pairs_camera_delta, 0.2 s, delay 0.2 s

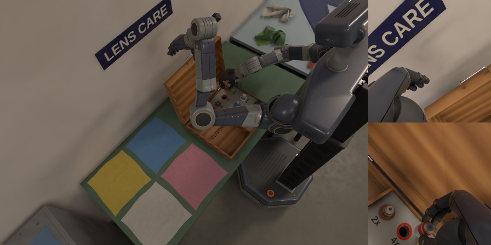R 238 -198 1339, 11 47 87, -89 -34 30, 17, tips 15 31 124, 24 63 125, 6 61 124, -10 43 56, -22 41 51. L 11 -273 991, 11 47 87, 74 54 -39, 96, tips 15 12 123, 21 -106 124, 4 -106 125, -13 -107 122, -28 -104 102. Base. Camera 1224, -11 -47 -87

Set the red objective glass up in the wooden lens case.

R: position x=-6 y=+23 z=+23 rotation rx=-0.2 ry=-0.3 rz=+0.1 grip=-15 thumb thumb_x=+1 thumb_y=+11 thumb_z=-3 index index_x=-1 index_y=-6 index_z=-1 middle middle_x=+0 middle_y=-3 middle_z=-1 ring ring_x=-1 ring_y=-1 ring_z=+0 little little_x=+0 little_y=-1 little_z=+1 | L: position x=+0 y=+0 z=+0 rotation rx=+0.0 ry=-0.1 rz=+0.0 | base forward=+0 left=+0 turn_left=+0.0
